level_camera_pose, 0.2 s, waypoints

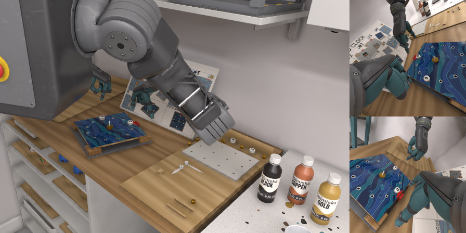R -97 521 1077, 1 100 2, -71 0 71, 72, tips 15 -12 123, 15 105 124, 7 43 74, -10 40 66. L -276 514 1164, 0 100 0, -100 0 5, 0, tips 21 -44 80, 17 -48 125, 7 -44 74, -10 -40 66. Base. Camera 1522, 3 45 89, 100 -6 0
R476630519501600502429500571072t500500500i500500500m500500500r500500500 L431628541500600500400500505000t500500500i500500500m500500500r500500500 B500500500

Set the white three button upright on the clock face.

R478630518502600502429500570061t500509502i500487502 L433628539503600500400503505000r500500501
